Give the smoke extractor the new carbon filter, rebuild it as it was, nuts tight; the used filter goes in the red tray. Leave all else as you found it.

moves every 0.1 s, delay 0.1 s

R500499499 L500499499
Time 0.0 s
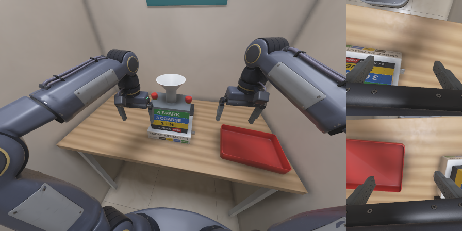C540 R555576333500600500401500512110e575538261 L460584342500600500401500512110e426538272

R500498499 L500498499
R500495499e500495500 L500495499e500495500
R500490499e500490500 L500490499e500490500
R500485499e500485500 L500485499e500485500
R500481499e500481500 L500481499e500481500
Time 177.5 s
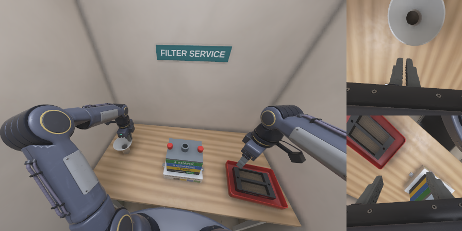C540 R573612311500600501421500438080e580539234 L425649367500600500503500600005e419551299

R507501494500497500500 L464517511500489500500
L473515508500494501500
L481511505500497501500
L489508503
L496504501501500500500
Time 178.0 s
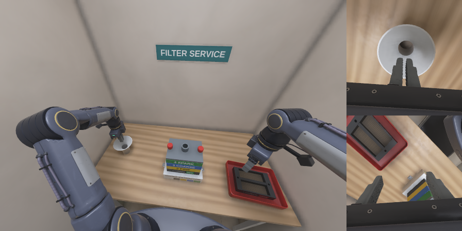C540 R575612310500600501423500436080e580540232 L411657371500600499491501600005e415557305

L499501500
hold
hold
L500510499
L500522500
L500534500
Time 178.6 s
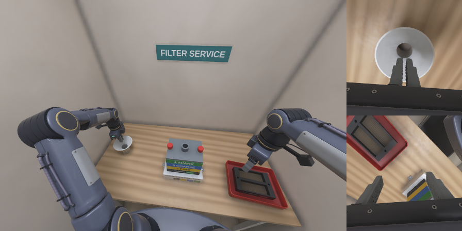C540 R575612310500600501423500436080e580539233 L410661371500600500492500600005e415559307

L500540499
L500535498
L500525499
L500515499
L500507499500500500523
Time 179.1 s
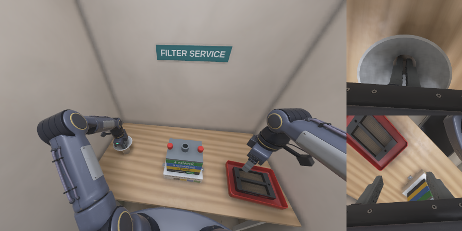C540 R575612310500600501423500436080e580540232 L410678371500600500491500600005e413566314

L500503499
hold
hold
hold
hold
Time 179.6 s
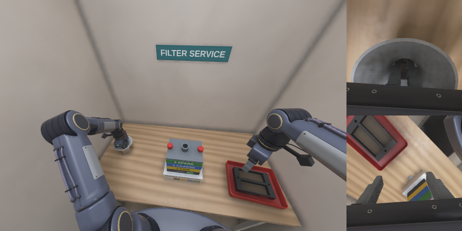C540 R575612310500600501423500436080e580540232 L410680371500600500491500600018e413567315

hold
hold
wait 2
L500487499
L502474499
L508461497
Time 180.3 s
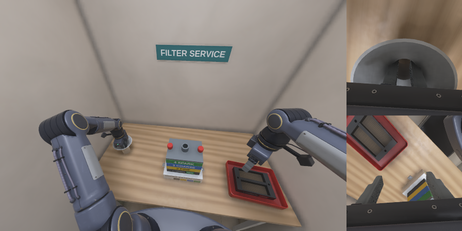C540 R575612310500600501423500436080e580539232 L411674371500600500492500600020e414564312

L516454494
L524454492
L531456491
L536459489
L538463488
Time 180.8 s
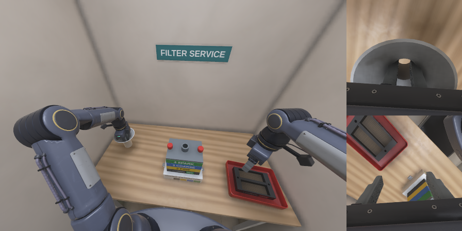C540 R575612310500600501423500436080e580539233 L424651367500600500491500600020e420551301

L541465488
L541468487
L543470486
L545471486
L545473486
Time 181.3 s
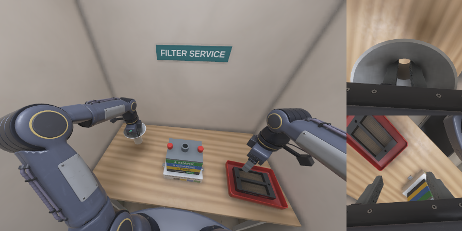C540 R575612310500600501423500436080e580539233 L447634361500600500491500600020e426544292

L545474486
L546475486
L547476486
L548478485
L548480485
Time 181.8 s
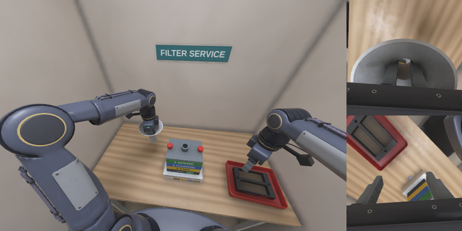C540 R575612310500600501423500436080e580539233 L473621354500600500491500600020e432542290

L549481485
L549483485
L549486485
L549489485
L549495485
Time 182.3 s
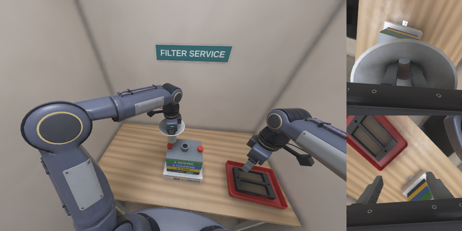C540 R575612310500600501423500436080e580539233 L500613346500600500491500600020e442542295

L546502485
L528511491
L509516496
L498515499
L498510500
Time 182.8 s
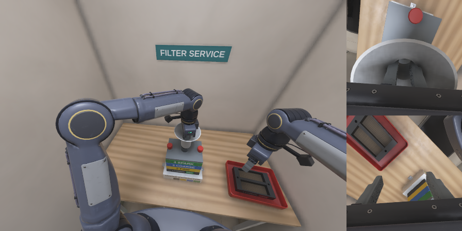C540 R575612310500600501423500436080e580539233 L513618342500600500491500600020e450543298

hold
hold
L499499499
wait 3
L498499499
hold
hold
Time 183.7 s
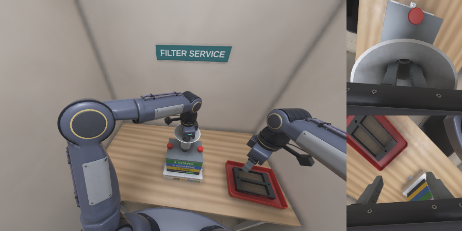C540 R575612310500600501423500436080e580539233 L513619343500600500491500600020e450543299

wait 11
L499500499
L498502499
L498503499
L498503500
L499503499
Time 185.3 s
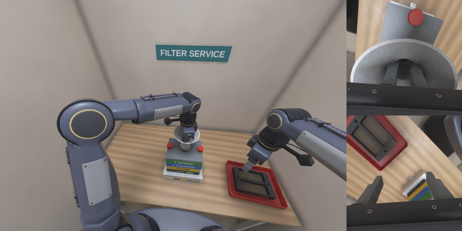C540 R575612310500600501423500436080e580539233 L512621343500600500491500600020e450543299

L500504499
L500503499
hold
hold
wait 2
L499506499
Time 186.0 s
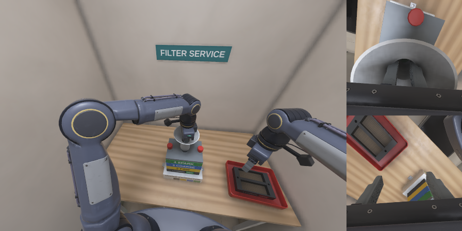C540 R575612310500600501423500436080e580539233 L512622343500600500491500600020e450544299

L499513499
L499515499
L499512499
L499509499
L499511499
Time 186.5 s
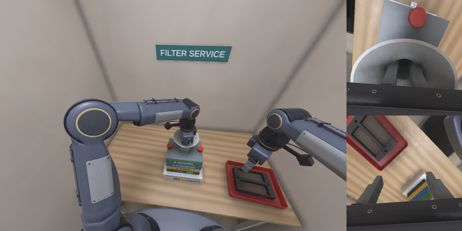C540 R575612310500600501423500436080e580539233 L512628343500600500491500600020e451544301

L499515499
L499519499
L499520499
L499518499
L499514499
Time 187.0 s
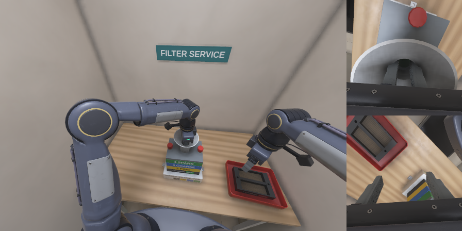C540 R575612310500600501423500436080e580539234 L512628343500600500491500600020e451545302

L499509499
L499503499
L499499499
L499498499
hold
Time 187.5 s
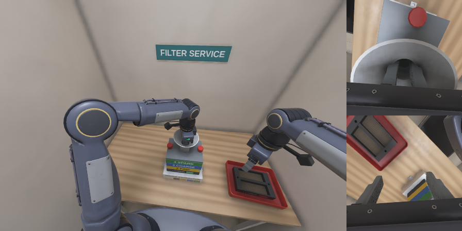C540 R575612310500600501423500436080e580539233 L512628343500600500491500600020e451544301

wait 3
L499497499500500500490
L499497499500500500490
L499497499500500500490
hold
L499498499500500500496
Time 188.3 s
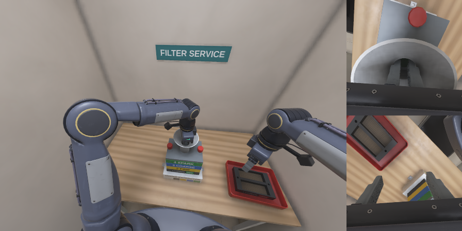C540 R575612310500600501423500436080e580539233 L512627343500600500491500600010e450544300

hold
hold
hold
hold
hold
